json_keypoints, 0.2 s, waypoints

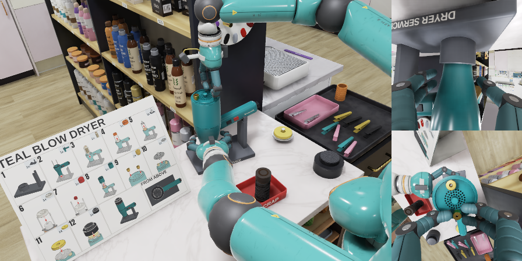R 558 -330 246, 1 0 -100, 66 -76 1, 15, tips 0 -16 130, 12 15 130, -12 16 130. L 571 -312 85, 50 -80 -34, 85 53 1, 74, tips 0 46 145, 12 -45 147, -12 -45 147. Base. Camera 197 410 735, 40 -69 -60, -89 -45 -8
{"right": {"points": [556.4, -330.1, 365.8, 546.9, -316.8, 245.7, 569.5, -342.9, 245.9], "thumb": [0.0, -16.3, 129.6], "index": [11.5, 15.1, 130.5], "middle": [-11.5, 15.6, 130.3]}, "left": {"points": [510.8, -216.8, 125.7, 610.7, -287.4, 84.9, 530.8, -337.3, 84.4], "thumb": [0.0, 46.3, 145.0], "index": [11.5, -44.7, 146.7], "middle": [-11.5, -45.4, 147.1]}, "base": [0.0, 0.0, 0.000]}

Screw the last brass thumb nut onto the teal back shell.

{"right": {"points": [556.7, -329.0, 366.0, 546.0, -317.0, 245.9, 570.1, -341.4, 246.2], "thumb": [0.0, -17.1, 129.7], "index": [11.5, 14.8, 130.7], "middle": [-11.5, 15.8, 130.2]}, "left": {"points": [510.9, -216.8, 125.6, 610.9, -287.3, 84.9, 530.7, -337.4, 84.3], "thumb": [0.0, 46.5, 145.0], "index": [11.5, -45.1, 146.7], "middle": [-11.5, -45.0, 147.1]}, "base": [-0.2, -0.1, 0.000]}
